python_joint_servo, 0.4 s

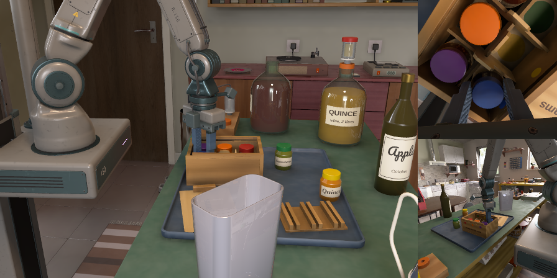R joints -27 24 -26 135 24 25 -64, 406 25 81, 0 0 -100, 71 -70 0, 39. Torso joints 515. Camera 478 -916 466, -6 94 -35, 100 6 -1
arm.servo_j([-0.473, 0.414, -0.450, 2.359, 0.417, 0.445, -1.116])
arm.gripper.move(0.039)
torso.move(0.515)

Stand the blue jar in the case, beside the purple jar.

arm.servo_j([-0.473, 0.414, -0.447, 2.359, 0.414, 0.443, -1.112])
arm.gripper.move(0.054)
